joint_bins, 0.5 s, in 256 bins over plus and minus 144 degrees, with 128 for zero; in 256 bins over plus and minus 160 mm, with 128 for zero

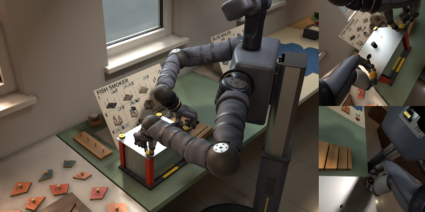R joints 80 -15 -93 86 114 -105 -111, 265 110 185, 0 -1 -100, -80 -60 0, 18, tips 15 30 124, 24 63 126, 6 64 125, -10 40 64, -21 40 58. L joints 101 100 -113 132 95 -48 -26, 350 311 184, 0 0 -100, -61 79 0, 19, tips 16 -30 124, 24 -63 126, 6 -64 125, -10 -40 66, -21 -39 59. Torso joints 763. Base. Camera -74 1307 1062, 30 -79 -53, -94 -35 -1

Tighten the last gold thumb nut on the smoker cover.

127 143 130 141 125 154 167 6 128 128 128 128 128 128 128 128 128 128 128 125 129 129 126 127 112 129 113 151 106 77 6 129 122 127 128 130 127 128 129 127 128 128 125 129 127 125 129 128 128 128
